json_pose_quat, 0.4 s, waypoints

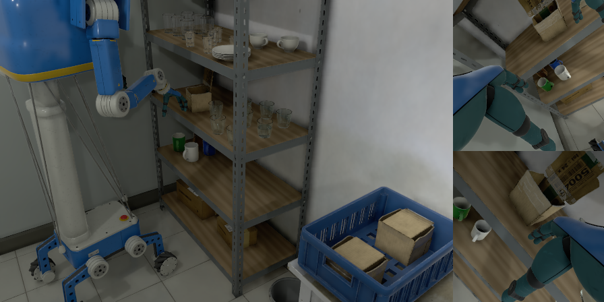R 428 -111 45, 0 0 -100, 100 0 0, 96, tips 15 -11 123, 21 104 125, 4 106 125. L 267 148 131, 0 0 -100, -100 0 0, 96, tips 15 12 123, 21 -106 124, 4 -106 125. Base. Camera -618 -1598 771, 61 65 -46, 73 -68 0
{"right": {"position": [0.428, -0.111, 0.045], "rotation": [0.001, -0.708, -0.707, -0.001], "gripper": 0.096, "thumb": [0.015, -0.011, 0.123], "index": [0.021, 0.104, 0.125], "middle": [0.004, 0.106, 0.125]}, "left": {"position": [0.267, 0.148, 0.131], "rotation": [0.000, 0.707, -0.707, 0.000], "gripper": 0.096, "thumb": [0.015, 0.012, 0.123], "index": [0.021, -0.106, 0.124], "middle": [0.004, -0.106, 0.125]}, "base": [0.000, 0.000, 0.000]}

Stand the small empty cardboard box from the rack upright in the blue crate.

{"right": {"position": [0.433, -0.108, 0.051], "rotation": [0.000, -0.761, -0.648, -0.044], "gripper": 0.059, "thumb": [0.015, 0.011, 0.124], "index": [0.021, 0.082, 0.126], "middle": [0.004, 0.084, 0.125]}, "left": {"position": [0.268, 0.148, 0.130]}, "base": [0.000, 0.001, 0.000]}
